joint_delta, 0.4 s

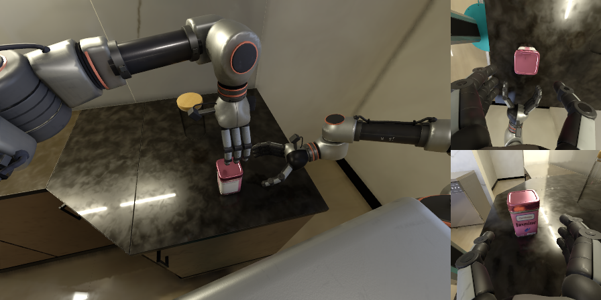R joints 46 85 -73 121 160 -36 -11, 412 -263 94, 21 93 -31, 97 -22 0, 112, tips 0 -66 145, 23 64 147, 0 64 147, -23 64 147. L joints 99 -8 -88 75 -81 93 78, 430 -155 236, 0 0 -100, 99 -11 0, 96, tips 0 58 145, 23 -56 147, 0 -56 147, -23 -56 147. Torso joints 703. Base. Head -20 50. Camera 122 -27 599, 60 -22 -77, -35 -94 0

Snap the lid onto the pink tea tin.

done
